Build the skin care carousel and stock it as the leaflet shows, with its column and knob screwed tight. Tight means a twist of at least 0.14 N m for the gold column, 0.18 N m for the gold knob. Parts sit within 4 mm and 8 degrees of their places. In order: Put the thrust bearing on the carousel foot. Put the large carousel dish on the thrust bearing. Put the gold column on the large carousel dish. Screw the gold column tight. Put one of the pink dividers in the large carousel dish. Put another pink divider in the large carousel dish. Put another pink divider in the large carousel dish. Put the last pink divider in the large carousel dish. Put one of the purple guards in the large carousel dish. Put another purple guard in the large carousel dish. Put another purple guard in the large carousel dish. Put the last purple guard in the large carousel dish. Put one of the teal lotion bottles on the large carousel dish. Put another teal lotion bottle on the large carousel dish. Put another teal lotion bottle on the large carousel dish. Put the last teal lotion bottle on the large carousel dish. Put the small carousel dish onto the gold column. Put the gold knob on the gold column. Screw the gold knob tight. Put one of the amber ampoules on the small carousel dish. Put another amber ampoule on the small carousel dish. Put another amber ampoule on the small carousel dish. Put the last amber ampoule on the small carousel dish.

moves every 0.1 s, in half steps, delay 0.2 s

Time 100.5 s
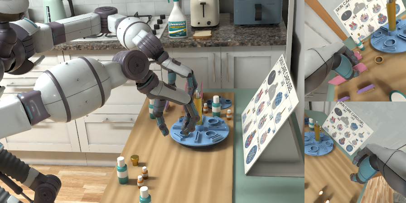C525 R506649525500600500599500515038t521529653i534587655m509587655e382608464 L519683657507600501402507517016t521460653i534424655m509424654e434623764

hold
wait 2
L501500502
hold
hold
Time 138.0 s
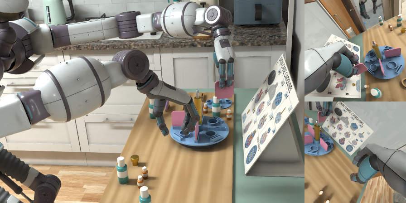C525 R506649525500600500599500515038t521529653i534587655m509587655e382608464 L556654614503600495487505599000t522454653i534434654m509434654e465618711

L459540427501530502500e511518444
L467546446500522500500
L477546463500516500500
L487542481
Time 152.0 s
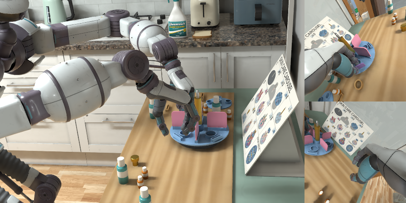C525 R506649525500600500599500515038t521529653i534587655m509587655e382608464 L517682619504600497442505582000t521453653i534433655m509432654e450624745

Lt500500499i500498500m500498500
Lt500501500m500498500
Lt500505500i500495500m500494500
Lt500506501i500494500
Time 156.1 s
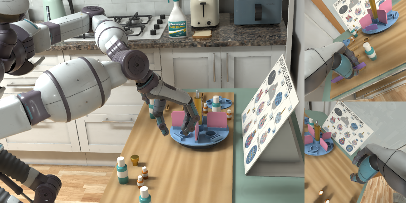C525 R506649525500600500599500515038t521529653i534587655m509587655e382609464 L485690665506600500402506517007t521457653i534429655m509429654e415625779

Lt500496500m500504500
Lt500497499i499503499m499501499
Lt501493497i498504498m499502498
Lt501488496i498506497m499504497
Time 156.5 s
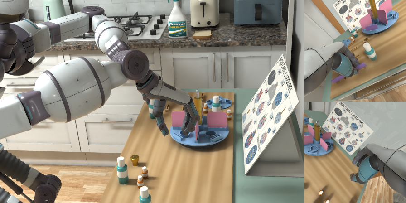C525 R506649525500600500599500515038t521529653i534587655m509587655e382609464 L485690665506600500402506517001t521455654i534434655m510433655e415625779

L500498500
L500484500i499507498m500505498
L500468500
L498464501
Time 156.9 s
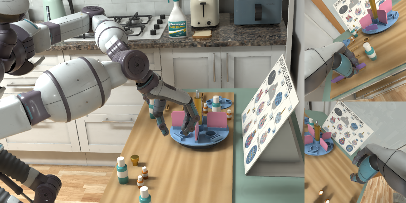C525 R506649525500600500599500515038t521529653i534587655m509587655e382609464 L485690665506600500402506517000t521454653i534434655m509433654e415625779

L498472501
L500486500
hold
hold
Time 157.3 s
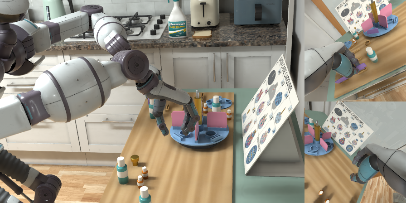C525 R506649525500600500599500515038t521529653i534587655m509587655e382609464 L485684665506600500402506517000t521454653i534435655m509433654e414623779

hold
L509476497500498500500
L525454494500494500500e518478490
L553442489500486500500e539476472
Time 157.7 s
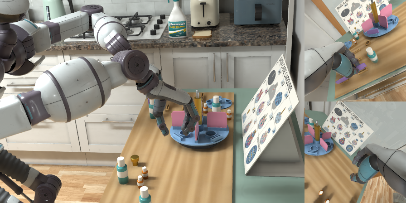C525 R506649525500600500599500515038t521529653i534587655m509587655e382609464 L485683665506600500402506517000t521454653i534435655m509433654e414623779

L576446481500480500500e559478457
L592454471500476500500e575480441
L600460464500472500500e582484430
L601464456499470498500e585482419
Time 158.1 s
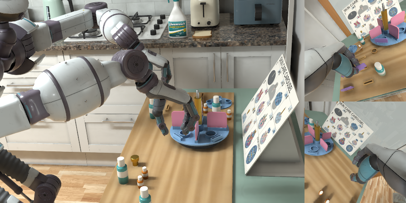C525 R506649525500600500599500515038t521529653i534587655m509587655e382608464 L497672663506600500400506506000t521454653i534435655m509433654e422619774

L597474449499468498500e586486410
L594480439501468497500e585490402
L591488432502468499500e583494394
L587490420499468498500e578492385
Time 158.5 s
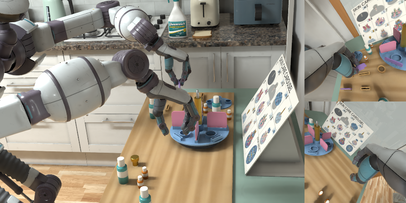C525 R506649525500600500599500515038t521529653i534587655m509587655e382609464 L518664653506600500401506484000t521454653i534435655m509433654e439615758

L579500415499468498500e573492377
L571504409501468496500
L562514408501470497500
L553522406501472497500
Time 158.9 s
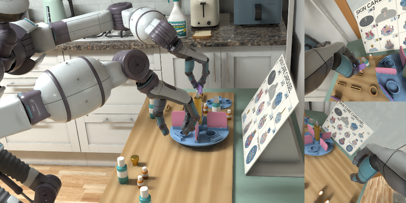C525 R507649525500600500599500515038t521529653i534587655m509587655e382608464 L536662637505600501408505462000t521454653i534435655m509433654e456613735

L545526413501474497500e538510380
L531536428501480497500e525514405
L522540446501486497500e516518427
L513540468499492498500e509522457
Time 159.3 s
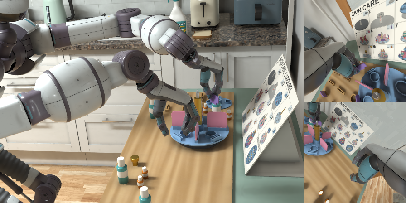C525 R507649525500600500599500515038t521529653i534587655m509587655e382608464 L546667619505600502417506445000t521454653i534435655m509433654e466615709

L506534485499496498500e504518480
L501524496499498498500e501512496
hold
hold
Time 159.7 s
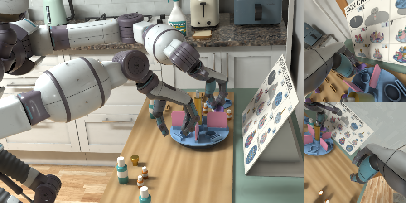C525 R506649525500600500599500515038t521529653i534587655m509587655e382609464 L549673613506600502420506440000t521454653i534435655m509433654e469619698

hold
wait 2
L503502501
L503506501
L503510501501498497500
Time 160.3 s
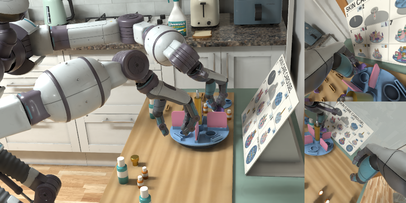C525 R506649525500600500599500515038t521529653i534587655m509587655e382608464 L549674613506600502420506440000t521454653i534435655m509433654e469619698

L503510501
L503510501t502488496
L503508501
L501508502
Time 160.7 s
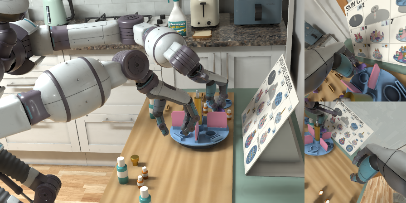C525 R506649525500600500599500515038t521529653i534587655m509587655e382608464 L549676613507600503421508440000t521454653i534435655m509433654e469620697

L501508502
L500510500
L500510500
L500510500
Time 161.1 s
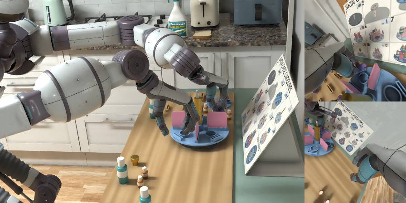C525 R506649525500600500599500515038t521529653i534587655m509587655e382608464 L550678613508600503421508440000t521454653i534435655m509433654e469621697

L500510500
L500512500
L500500500
hold
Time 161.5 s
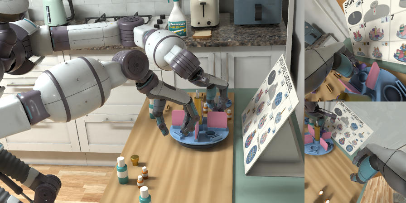C525 R506649525500600500599500515038t521529653i534587655m509587655e382608464 L550679613508600503421508440000t521454653i534435655m509433654e469622697

hold
hold
hold
hold
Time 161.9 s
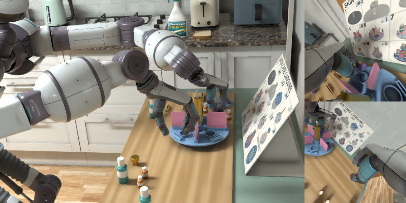C525 R506649525500600500599500515038t521529653i534587655m509587655e382608464 L550680613507600503421508440000t521454653i534435655m509433654e469623697

hold
L502492499
L502486499
L500488500
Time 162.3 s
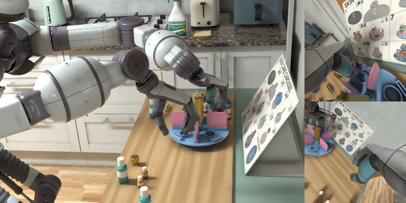C525 R506649525500600500599500515038t521529653i534587655m509587655e382608464 L550679613508600503421508440000t521454653i534435655m509433654e469623697

hold
hold
hold
hold
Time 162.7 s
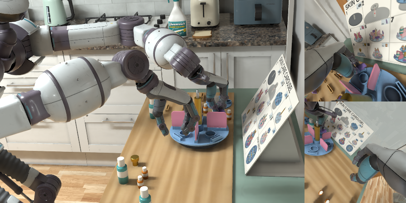C525 R506649525500600500599500515038t521529653i534587655m509587655e382608464 L550678613508600503421508440000t521454653i534435655m509433654e469622697

L497500499501500497500
L495500497501500496500
hold
L500502500
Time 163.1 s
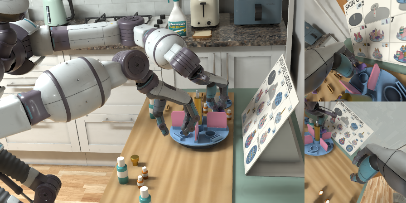C525 R506649525500600500599500515038t521529653i534587655m509587655e382608464 L550678613508600503421508440000t521454653i534435655m509433654e469622697

L503506501
L500508500
L500510500
L500510500
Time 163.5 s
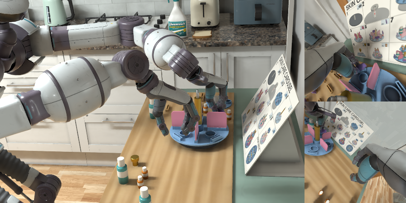C525 R506649525500600500599500515038t521529653i534587655m509587655e382608464 L550678613510599503421509440000t521454653i534435655m509433654e469622698

L500510500
L500510500
L500510500
L500508500
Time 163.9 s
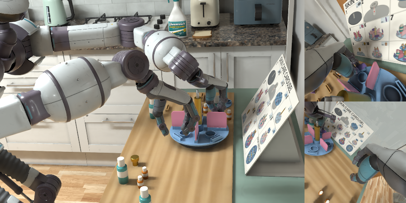C525 R506649525500600500599500515038t521529653i534587655m509587655e382608464 L550680613509600503421509440000t521454653i534435655m509433654e469623698

hold
hold
hold
Lt501494499i499503499m500503499
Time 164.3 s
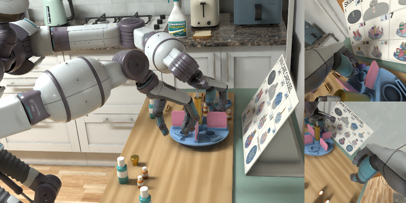C525 R506649525500600500599500515038t521529653i534587655m509587655e382608464 L550682613509600503421509440000t521454653i534435655m509433654e469624697

Lt499500500i500501500m500501500
Lt500501500i500499500m500499500
hold
Lt500500499i500499500m500498500
Lt500501500i500498500
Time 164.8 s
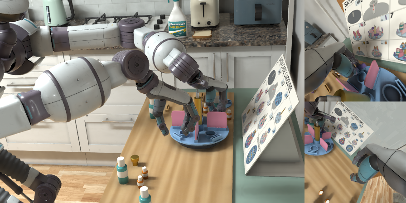C525 R506649525500600500599500515038t521529653i534587655m509587655e382608464 L550681613509600503421509440002t521456653i534434655m510432655e469624697

Lt500505500i500493500m500494500
Lt500507500i499490499m500493500
Lt500505500i500492500
Lt501501500i500496500
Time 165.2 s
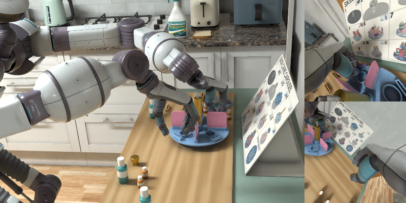C525 R506649525500600500599500515038t521529653i534587655m509587655e382608464 L550682613509600503421509440008t521458653i534430655m510428654e469624697

hold
Lt500498500
L499486503t500499500
L497462505500502500500e500476506
L490440514500506500500e498464520
L480432530500510500500e492462545
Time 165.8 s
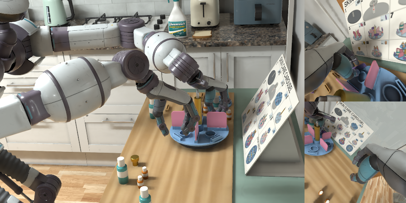C525 R506649525500600500599500515038t521529653i534587655m509587655e382608464 L550681613509600503421509440016t521460653i534424655m510424655e469624698

L471434552500516500500e483464575
L463440572501522502500
L455450585501526502500
L449464593501528504500
